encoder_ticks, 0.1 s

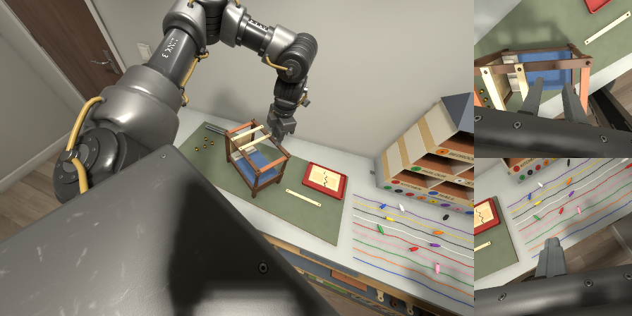R joints 117 55 -126 138 -58 -33 -20, 489 -321 1095, 57 6 -82, 9 -100 -1, 0. L joints 110 35 -118 108 -69 11 -49, 510 267 1071, 0 0 -100, -50 -86 0, 30. Torso joints 845. Base. Head 46 53. Camera 102 53 1533, 42 43 -80, 72 -69 0
3374,2674,618,3618,1387,1674,1815,0,3303,2441,700,3275,1259,2171,1489,30,845,0,0,2048,2572,2652

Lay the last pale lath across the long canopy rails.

3375,2675,618,3617,1388,1675,1813,0,3286,2347,718,3244,1272,2179,1466,30,845,0,0,2048,2572,2652
